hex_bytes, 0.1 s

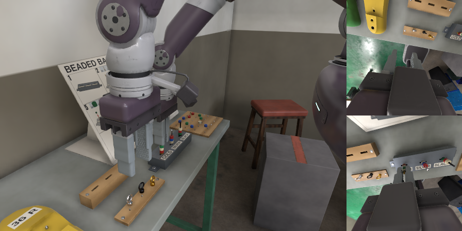R -30 314 560, -1 100 0, 45 0 89, 10. L -63 230 336, -1 100 0, 46 0 89, 40. Base. Camera 389, 0 40 92, 100 -1 0

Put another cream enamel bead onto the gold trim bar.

7FF800816800800800FFF800800800800800800936800800800
